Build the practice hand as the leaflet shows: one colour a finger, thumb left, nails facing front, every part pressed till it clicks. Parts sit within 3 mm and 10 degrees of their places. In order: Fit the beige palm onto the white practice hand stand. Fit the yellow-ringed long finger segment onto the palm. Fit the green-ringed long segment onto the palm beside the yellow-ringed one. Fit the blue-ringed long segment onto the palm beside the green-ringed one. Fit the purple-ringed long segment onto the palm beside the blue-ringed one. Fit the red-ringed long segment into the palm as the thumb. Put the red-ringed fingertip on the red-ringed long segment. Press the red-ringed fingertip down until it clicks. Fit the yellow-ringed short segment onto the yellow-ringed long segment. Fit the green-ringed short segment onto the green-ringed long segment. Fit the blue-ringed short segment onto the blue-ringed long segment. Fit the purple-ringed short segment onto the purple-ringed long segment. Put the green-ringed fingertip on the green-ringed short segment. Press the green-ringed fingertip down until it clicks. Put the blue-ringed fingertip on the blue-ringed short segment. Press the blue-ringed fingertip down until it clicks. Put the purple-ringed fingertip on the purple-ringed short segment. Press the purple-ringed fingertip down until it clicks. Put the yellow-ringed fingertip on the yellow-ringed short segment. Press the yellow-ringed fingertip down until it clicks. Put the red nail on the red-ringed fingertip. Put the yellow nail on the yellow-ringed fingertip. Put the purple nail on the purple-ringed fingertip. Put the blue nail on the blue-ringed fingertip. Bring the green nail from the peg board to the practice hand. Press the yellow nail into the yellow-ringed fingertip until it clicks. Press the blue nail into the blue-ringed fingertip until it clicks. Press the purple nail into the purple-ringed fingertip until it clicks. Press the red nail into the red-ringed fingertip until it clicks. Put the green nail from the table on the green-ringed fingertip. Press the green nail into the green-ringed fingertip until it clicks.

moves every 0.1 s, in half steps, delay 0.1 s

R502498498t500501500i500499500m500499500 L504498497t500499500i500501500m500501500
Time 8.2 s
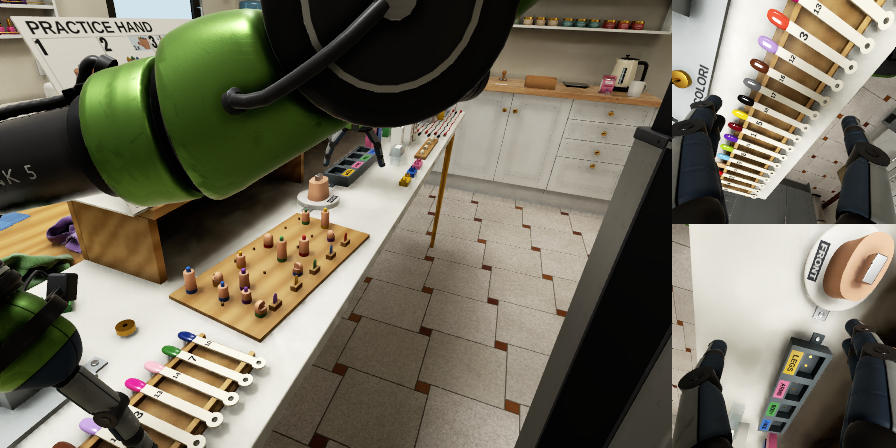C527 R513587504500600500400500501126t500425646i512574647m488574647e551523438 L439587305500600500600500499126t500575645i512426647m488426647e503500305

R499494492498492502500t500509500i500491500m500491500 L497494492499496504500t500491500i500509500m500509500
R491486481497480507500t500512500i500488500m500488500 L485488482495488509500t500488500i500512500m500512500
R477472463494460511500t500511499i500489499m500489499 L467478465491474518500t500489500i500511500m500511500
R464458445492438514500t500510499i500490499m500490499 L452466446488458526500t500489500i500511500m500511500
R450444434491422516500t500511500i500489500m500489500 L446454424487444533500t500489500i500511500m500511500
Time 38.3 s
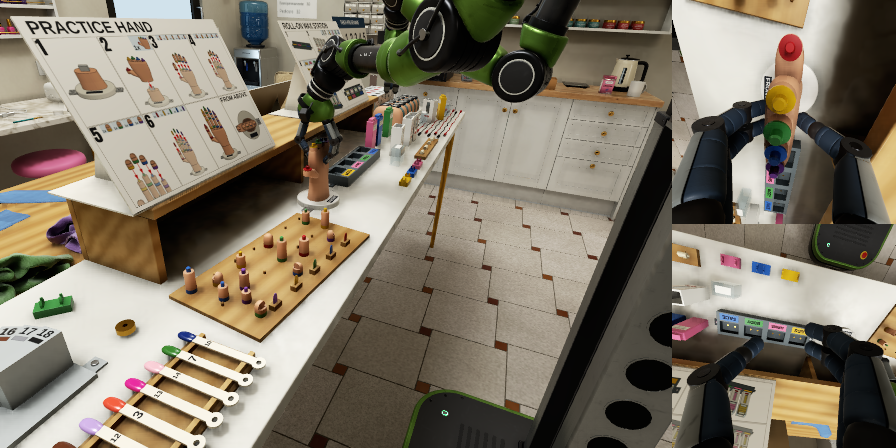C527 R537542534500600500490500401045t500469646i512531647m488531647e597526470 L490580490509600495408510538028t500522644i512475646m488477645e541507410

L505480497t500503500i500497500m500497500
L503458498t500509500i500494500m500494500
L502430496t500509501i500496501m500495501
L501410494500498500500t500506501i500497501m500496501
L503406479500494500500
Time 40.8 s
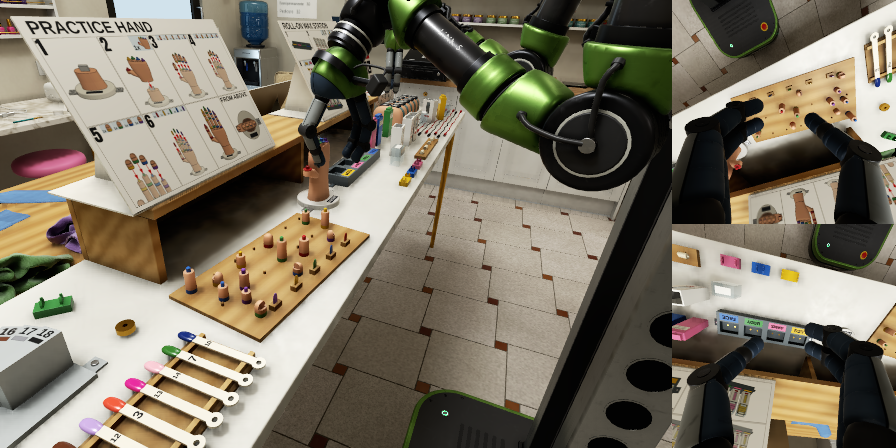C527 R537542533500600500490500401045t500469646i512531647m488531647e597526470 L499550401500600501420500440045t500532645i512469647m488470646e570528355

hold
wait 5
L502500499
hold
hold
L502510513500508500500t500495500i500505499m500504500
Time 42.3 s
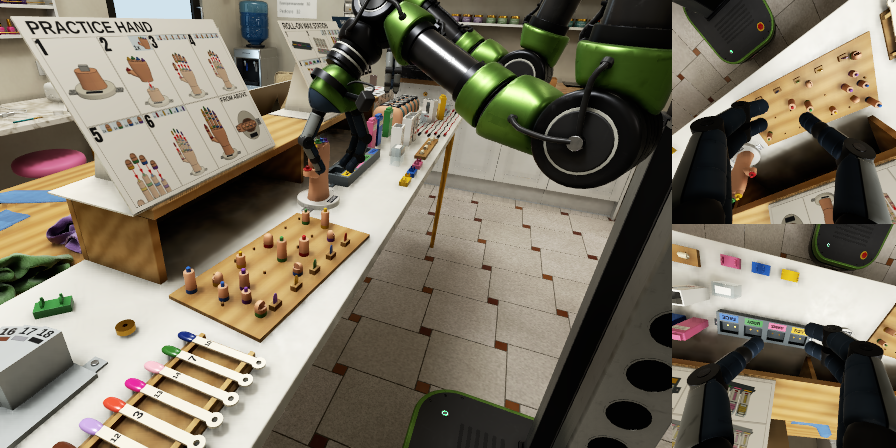C527 R537542533500600500490500401045t500469646i512531647m488531647e597526470 L499558412500600500410500457033t500525645i512475646m488475646e569528357

L493576605501556502500t500493498i500505499m500505499
L493576605501558502500t500499500i500501500m500501500
L495576604503558501500t500494498i500505499m500504499
L495576604503556501500t500502501i500499501m500499501
L493574598503552501500t500503501i500499501m500499501
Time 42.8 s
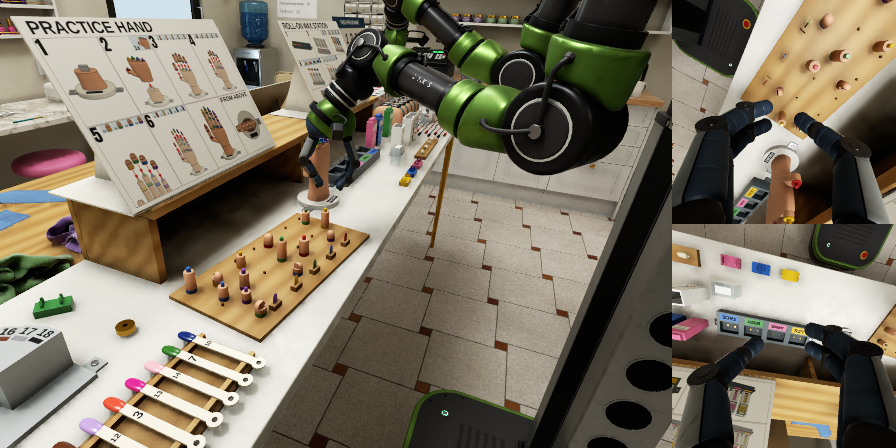C527 R537542534500600500490500401045t500469646i512531647m488531647e597526470 L497577437500600499400500502022t500519644i512480646m488480646e562527366

L494570585503546501500
L495558558503532501500
L498546530503518501500
L501528509
hold
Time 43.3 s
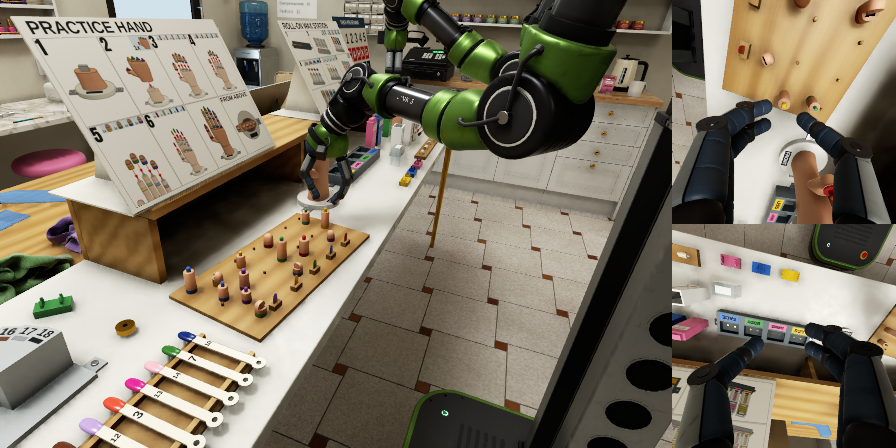C527 R537542534500600500490500401045t500469646i512531647m488531647e597526470 L496589450500600499403500524027t500523645i512479647m488479647e559526373

hold
hold
hold
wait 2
L499510498
L496520498
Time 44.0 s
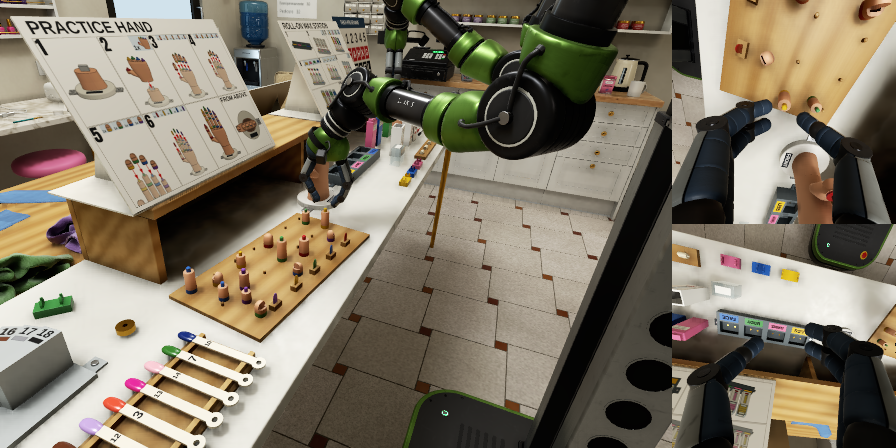C527 R537542534500600500490500401045t500469646i512531647m488531647e597526470 L496590450500600500403500525027t500523645i512479647m488479647e559526372

L495532496
L498536497
L501534497
L501528497
L501516497
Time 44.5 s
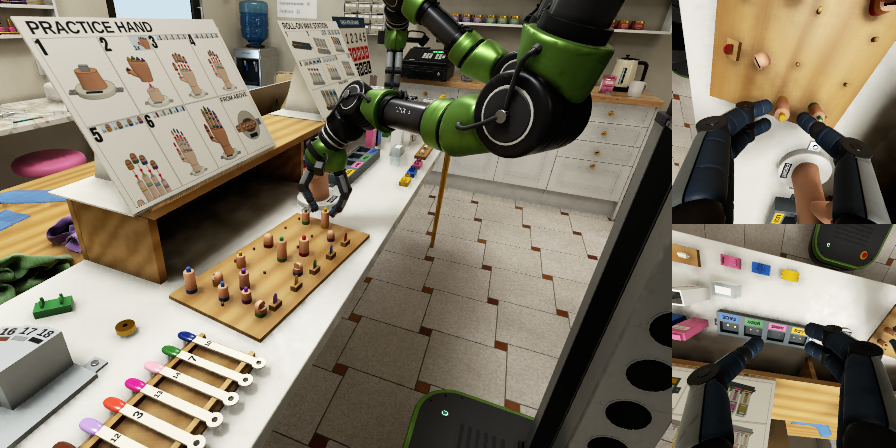C527 R537542534500600500490500401045t500469646i512531647m488531647e597526470 L495597450500600500403500525027t500523645i512479647m488479647e558526373

hold
hold
Lt500496500i500504500m500504500
Lt500495500i500505500m500505500
Li500505500m500505500
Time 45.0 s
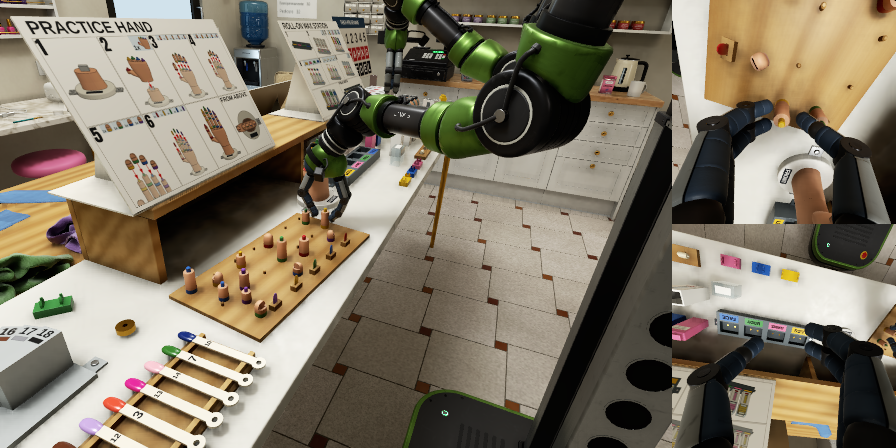C527 R537542534500600500490500401045t500469646i512531647m488531647e597526470 L495599449500600500403500525024t500521645i512480647m488480647e558526374

Lt500495500i500505500m500505500
Lt500495500i500505500m500505500
Lt500495500i500505500m500505500
Lt500495500i500506500m500505500
Lt500501500i500501500m500505500
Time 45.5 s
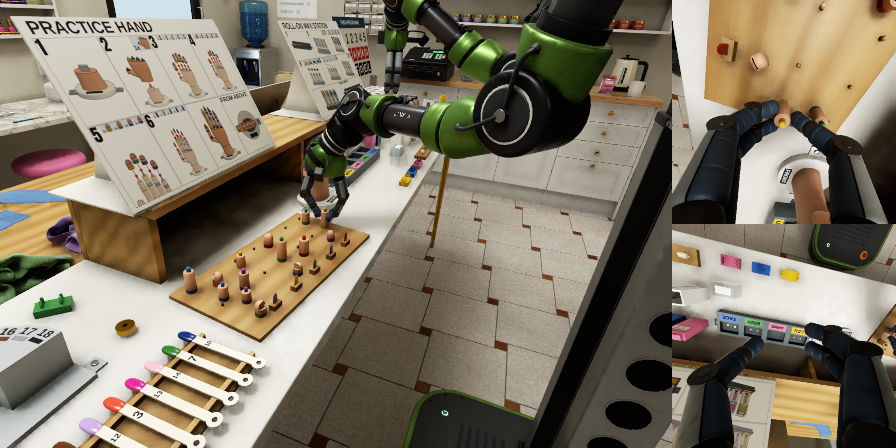C527 R537542534500600500490500401045t500469646i512531647m488531647e597526470 L495599449500600500403500525011t500514646i512487647m488487647e558526374

Lt500496498i500504498m500503499
Lt500489495i500509496m500507497
Lt500482491i500513494m500511494
Lt500482492i500514494m500512494
Li500515494
Lt500484493
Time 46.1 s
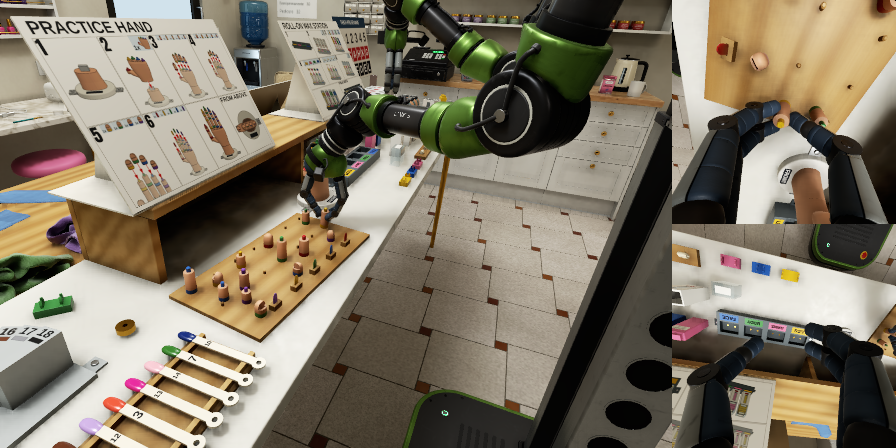C527 R537542534500600500490500401045t500469646i512531647m488531647e597526470 L495599449500600500403500525006t500512644i512488647m488490646e558526374

hold
Li500515493
hold
hold
L502486499
L502470499
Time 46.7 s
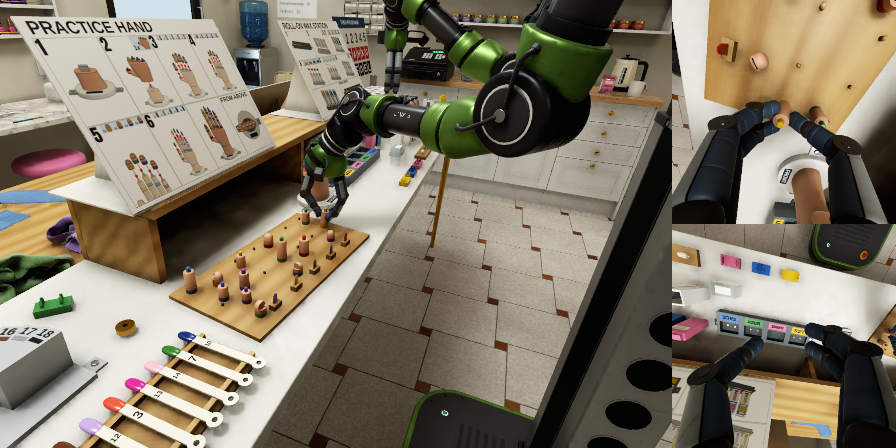C527 R537542534500600500490500401045t500469646i512531647m488531647e597526470 L495599449500600500403500525006t500512644i512488647m488490646e558526374

L502448499
L500430500
L499408506
L497392517499498498500
L492384534498496497500
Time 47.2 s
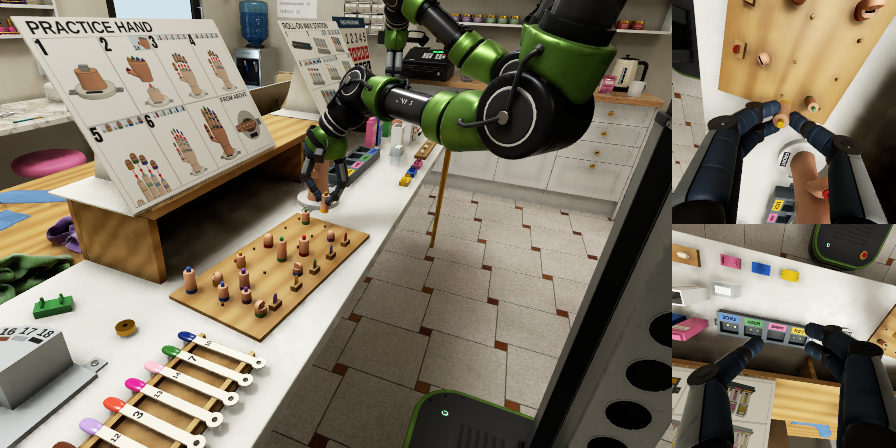C527 R537542534500600500490500401045t500469646i512531647m488531647e597526470 L495587450500600500403500525006t500512644i512488647m488490646e559526373

L487386552496494493500
L483392564496492493500
L481400573496492493500
L478422586496492493500
L476446598497494495500
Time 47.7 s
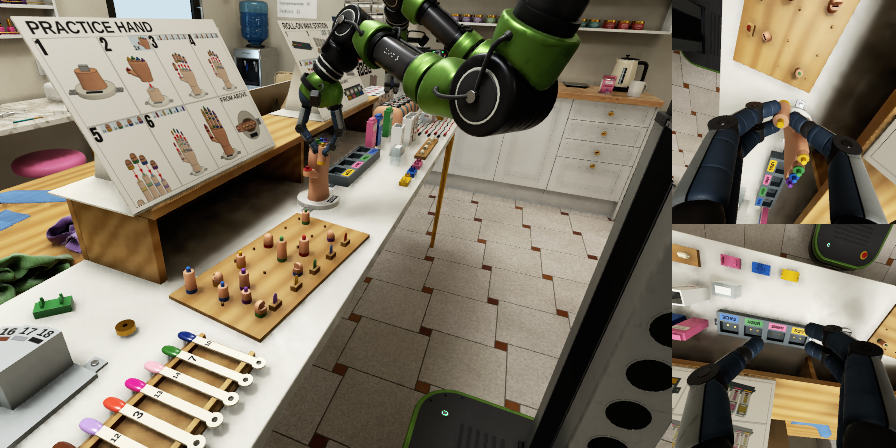C527 R537542534500600500490500401045t500469646i512531647m488531647e597526470 L492563461503600498402504520006t500512644i512488647m488490646e551522386

L478472596498496497500
L480488583
L486502555502498499500
L493510529502498499500
hold
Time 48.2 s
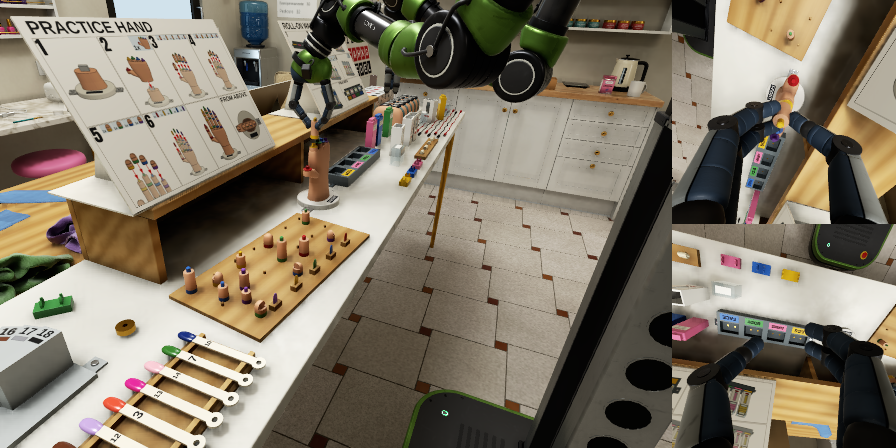C527 R537542534500600500490500401045t500469646i512531647m488531647e597526470 L487557481506600496402507517006t500512644i512488647m488490646e542510405

hold
hold
hold
hold
hold
Lt500485494i500516493m500512494
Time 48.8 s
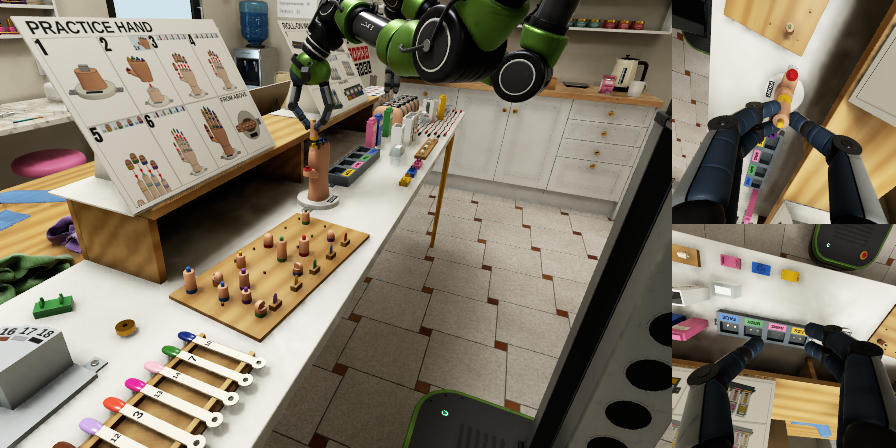C527 R537542534500600500490500401045t500469646i512531647m488531647e597526470 L487558482507600496402507516006t500512644i512488647m488490646e542510406

hold
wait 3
L501498497
hold
hold
hold
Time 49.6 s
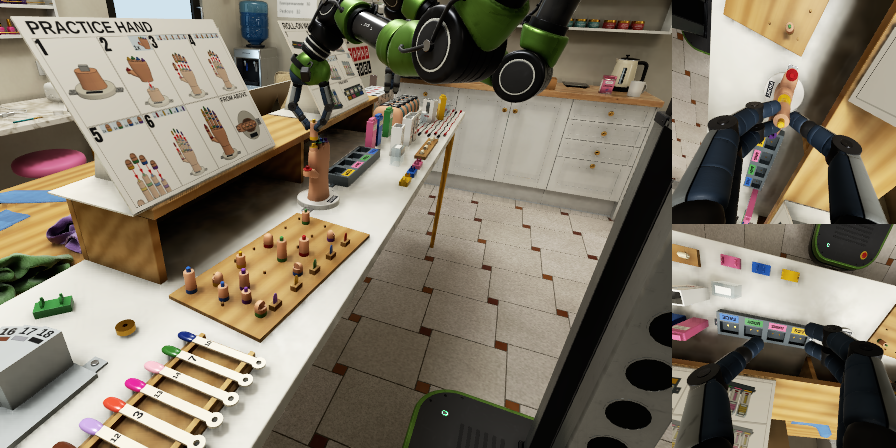C527 R537542534500600500490500401045t500469646i512531647m488531647e597526470 L486558482507600496402507516006t500512644i512488647m488490646e542510406

L501502494499500503500
L503504493
L503506493499500503500
L501506494
L501508497
L501510497
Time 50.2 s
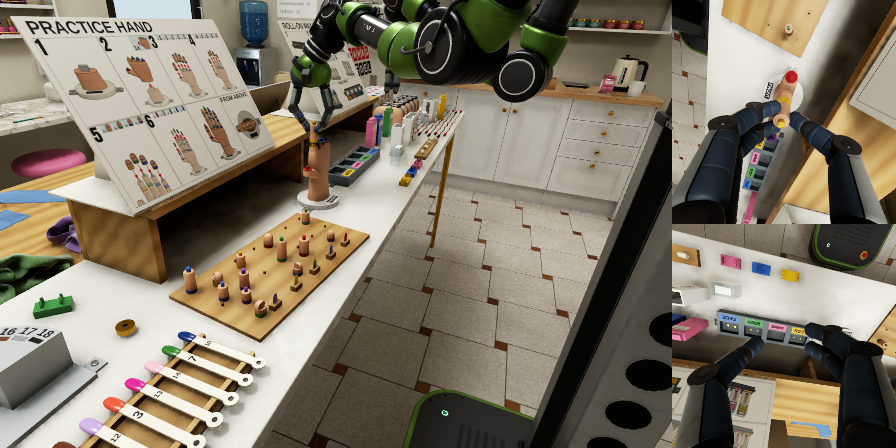C527 R537542534500600500490500401045t500469646i512531647m488531647e597526470 L487559482505600496402506516006t500512644i512488647m488490646e542510405

L501510497
L502510496
L502510496
L503510498
L503512498
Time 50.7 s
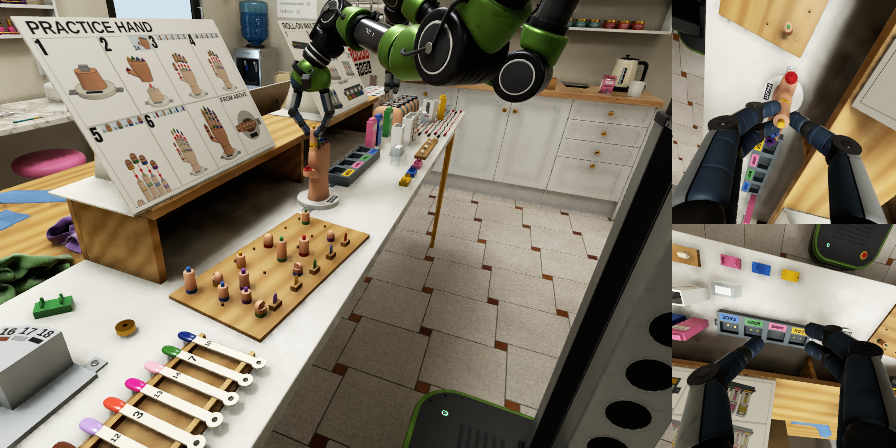C527 R537542534500600500490500401045t500469646i512531647m488531647e597526470 L486562482505600496402506516006t500512644i512488646m488490646e543510405

L503514498
L503518498
L503518498
hold
hold
L503508498
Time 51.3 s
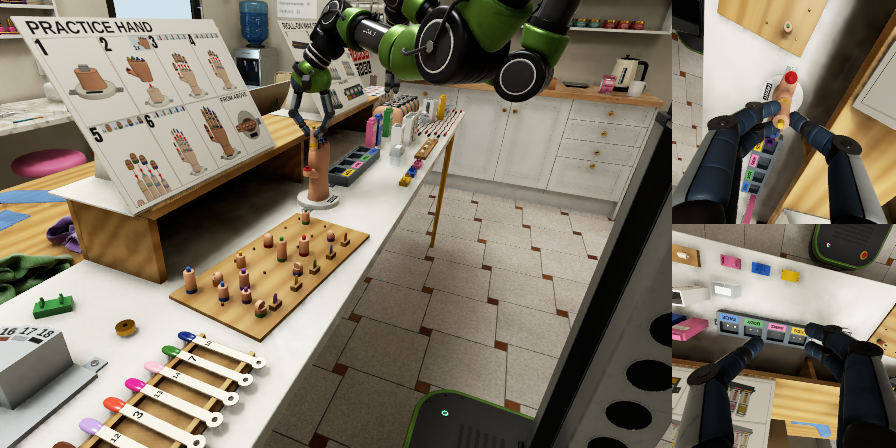C527 R537542533500600500490500401045t500469646i512531647m488531647e597526470 L486562482505600496401505516006t500512644i512488646m488490645e542510405

L502502496t500489496i500512495m500509497
L502498496t500496499i500504499m500503499
L502496496t500501500i500499500m500499500
Lt500502500i500498500m500498500
L502494496t500503500i500498500m500497500
L502480496t500504500i500497500m500496500
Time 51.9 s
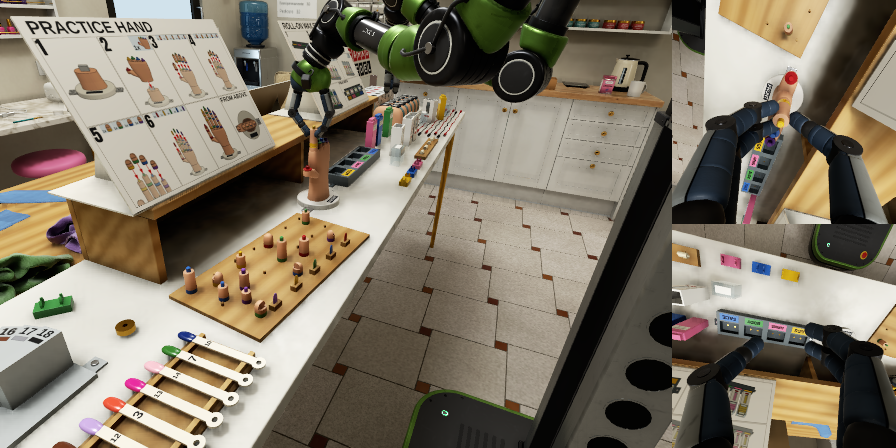C527 R537542534500600500490500401045t500469646i512531647m488531647e597526470 L487562482505600496402506516011t500514645i512485647m488488646e543511405

L500464493t500508500i500493499m500491500
L496460476500498500500i500494500
L493468450498496501500t500504501
L487492415499490503500m500498501
L482516390499484503500
